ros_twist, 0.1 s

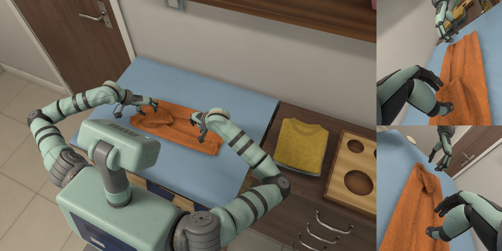R 509 -6 91, 5 10 -99, 42 90 11, 31, tips 12 18 104, 18 61 105, 4 62 105. L 494 216 95, 9 -9 -99, -67 73 -13, 36, tips 13 -15 104, 18 -64 105, 3 -64 105. Base. Camera -57 -369 1125, 45 32 -83, 46 -88 -10

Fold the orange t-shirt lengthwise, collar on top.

right_twist: {linear: {x: -0.032, y: -0.087, z: 0.010}, angular: {x: 0.05, y: -0.02, z: 0.33}}
right_gripper: {position: 0.031}
right_thumb: {thumb_x: 0.000, thumb_y: 0.000, thumb_z: 0.000}
right_index: {index_x: 0.000, index_y: 0.000, index_z: 0.000}
right_middle: {middle_x: 0.000, middle_y: 0.000, middle_z: 0.000}
left_twist: {linear: {x: 0.085, y: -0.136, z: 0.023}, angular: {x: 0.08, y: 0.04, z: -0.25}}
left_gripper: {position: 0.036}
left_thumb: {thumb_x: 0.000, thumb_y: 0.000, thumb_z: 0.000}
left_index: {index_x: 0.000, index_y: 0.000, index_z: 0.000}
left_middle: {middle_x: 0.000, middle_y: 0.000, middle_z: 0.000}
cmd_vel: {linear: {x: 0.000, y: 0.000}, angular: {z: 0.00}}
